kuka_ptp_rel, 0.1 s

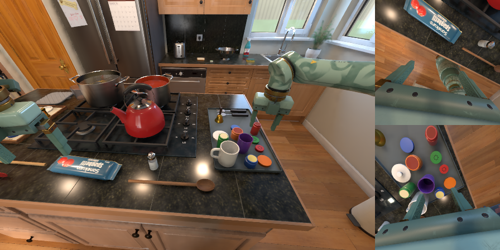R joints 120 56 -118 90 -108 101 -152, 498 -370 168, -1 -1 -100, -49 -87 1, 65. L joints 135 60 -115 114 148 -111 87, 406 294 250, -1 0 -100, 1 -100 0, 110. Torso joints 371. Base. Head -10 39. Camera 139 -15 505, 76 -13 -63, -17 -98 0

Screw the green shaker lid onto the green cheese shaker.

R: PTP_REL {A1 -2.46, A2 -1.58, A3 0.10, A4 -5.02, A5 0.77, A6 -1.44, A7 -1.36}
